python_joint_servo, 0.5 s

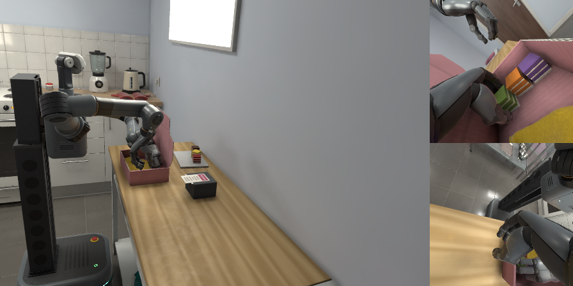R joints 48 127 -39 131 138 -87 -131, 359 -378 945, 37 -7 -93, -83 42 -36, 26, tips 17 25 123, 25 68 124, 6 68 124, -15 69 121. L joints 71 32 -81 114 44 -32 22, 436 -214 833, 21 -30 -93, -2 95 -31, 51, tips 17 -13 123, 27 -81 125, 6 -81 125, -13 -40 66. Torso joints 519. Base. Camera 137 -1598 1478, 38 87 -32, 92 -37 9
right.servo_j([0.832, 2.215, -0.680, 2.293, 2.402, -1.518, -2.289])
right.gripper.move(0.026)
right.move_thumb(0.017, 0.025, 0.123)
right.move_index(0.025, 0.068, 0.124)
right.move_middle(0.006, 0.068, 0.124)
right.move_ring(-0.015, 0.069, 0.121)
left.servo_j([1.234, 0.567, -1.414, 1.990, 0.767, -0.563, 0.376])
left.gripper.move(0.051)
left.move_thumb(0.017, -0.013, 0.123)
left.move_index(0.027, -0.081, 0.125)
left.move_middle(0.006, -0.081, 0.125)
left.move_ring(-0.013, -0.040, 0.066)
torso.move(0.519)
base.move(0.000, 0.000, 0.000)

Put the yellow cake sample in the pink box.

right.move_index(0.026, 0.068, 0.124)
left.servo_j([1.016, 0.603, -1.330, 2.018, 0.567, -0.405, 0.386])
left.gripper.move(0.052)
left.move_middle(0.006, -0.081, 0.124)
